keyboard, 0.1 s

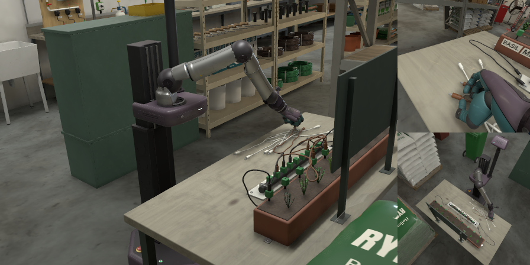R 455 815 2039, 12 91 40, 96 0 -29, 6, tips 18 31 106, 18 62 108, 6 43 74, -10 40 66, -22 39 60. Base. Camera 845, -2 38 93, 100 6 0

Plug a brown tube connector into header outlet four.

> d2 f6 w2
